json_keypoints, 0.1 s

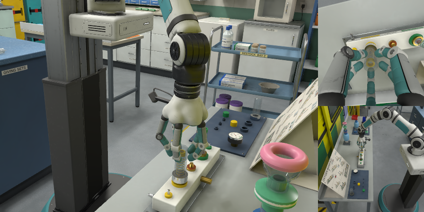R 529 -424 127, 0 0 -100, 94 34 0, 37, tips 0 -26 147, 26 -9 147, 16 21 147, -16 22 147, -26 -9 146. Base. Camera 720 -1065 515, -35 86 -38, 92 39 4
{"arm": {"points": [529.2, -424.2, 247.4, 502.1, -433.7, 127.5, 555.9, -414.5, 127.4], "thumb": [0.0, -26.1, 147.0], "index": [25.9, -8.7, 146.8], "middle": [16.2, 21.4, 147.0], "ring": [-15.8, 21.5, 146.5], "little": [-25.6, -8.6, 146.2]}, "base": [0.0, 0.0, 0.000]}

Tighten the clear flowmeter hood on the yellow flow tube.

{"arm": {"points": [528.7, -424.0, 247.4, 508.5, -444.7, 127.4, 548.2, -403.2, 127.4], "index": [25.7, -8.7, 146.8], "middle": [16.1, 21.3, 147.1], "ring": [-15.9, 21.6, 146.5], "little": [-26.5, -8.4, 146.3]}}
